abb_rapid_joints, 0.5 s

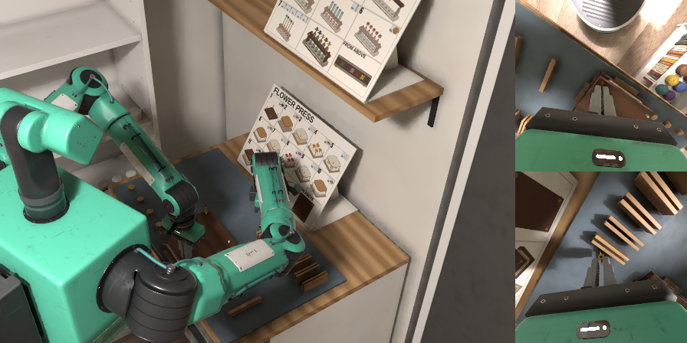R joints 63 3 -71 48 59 -84 -74, 719 -18 57, 0 0 -100, -89 -45 0, 9. L joints 92 20 -125 112 78 -58 -82, 453 58 86, 0 -1 -100, -5 100 -1, 2. Torso joints 772. Base. Camera -385 -789 1366, 62 45 -64, 59 -81 0
T_ROB_R: MoveAbsJ [63.2,3.1,-71.2,48.3,58.9,-83.8,-74.2], vmax, fine, tool0;
T_ROB_R: g_MoveTo 9.0;
T_ROB_L: MoveAbsJ [92.2,20.1,-124.6,111.9,77.5,-57.8,-82.4], vmax, fine, tool0;
T_ROB_L: g_MoveTo 2.3;
Set_torso [772.3];
Set_base [0.0,0.0,0.0];

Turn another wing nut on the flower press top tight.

T_ROB_R: MoveAbsJ [63.2,3.1,-71.2,48.2,58.9,-83.8,-74.2], vmax, fine, tool0;
T_ROB_R: g_MoveTo 9.5;
T_ROB_L: MoveAbsJ [92.3,20.3,-124.7,111.9,77.7,-57.3,-85.8], vmax, fine, tool0;
T_ROB_L: g_MoveTo 0.3;
